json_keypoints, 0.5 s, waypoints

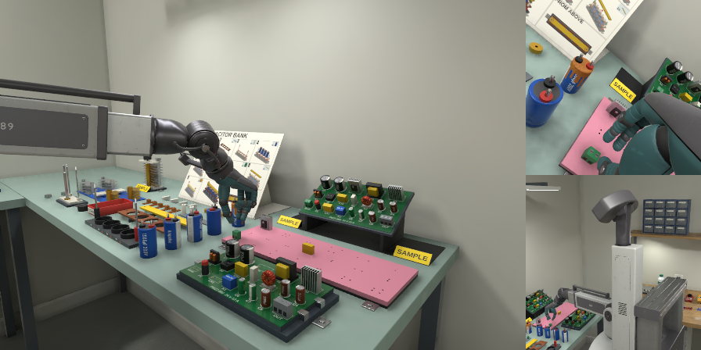R 669 -129 61, 0 1 -100, 99 11 0, 17, tips 16 33 121, 23 66 123, 6 64 122, -8 31 77, -18 32 70. Base. Camera 204 -771 312, 64 74 -18, 76 -65 0
{"arm": {"points": [669.6, -129.7, 180.9, 651.2, -131.1, 60.9, 687.6, -126.9, 60.9], "thumb": [15.6, 33.3, 120.8], "index": [23.5, 65.7, 122.7], "middle": [6.0, 64.3, 121.9], "ring": [-8.5, 31.1, 77.5], "little": [-18.0, 31.9, 69.6]}, "base": [0.0, 0.0, 0.000]}

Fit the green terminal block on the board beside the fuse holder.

{"arm": {"points": [674.2, -123.8, 174.3, 652.6, -125.3, 54.2, 696.8, -120.2, 54.5], "thumb": [14.6, 27.9, 122.2], "index": [24.1, 67.4, 123.4], "middle": [6.0, 67.4, 122.8], "ring": [-8.2, 31.5, 77.4], "little": [-17.5, 32.1, 69.7]}, "base": [0.0, 0.2, 0.000]}
